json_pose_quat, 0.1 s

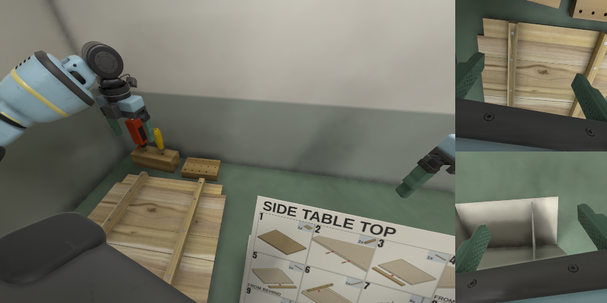R 540 -251 265, 1 0 -100, 34 -94 0, 110. L 457 482 242, 0 1 -100, 17 -99 -1, 110. Base. Head 25 40. Camera 189 36 534, 69 32 -64, 42 -91 0
{"right": {"position": [0.540, -0.251, 0.265], "rotation": [0.000, -0.985, -0.172, -0.005], "gripper": 0.110}, "left": {"position": [0.457, 0.482, 0.242], "rotation": [0.004, -0.996, -0.085, 0.000], "gripper": 0.110}, "base": [0.000, 0.000, 0.000], "head": [0.438, 0.699]}

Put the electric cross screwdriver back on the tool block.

{"left": {"position": [0.453, 0.453, 0.259], "rotation": [0.002, -0.996, -0.086, 0.002]}, "head": [0.438, 0.700]}
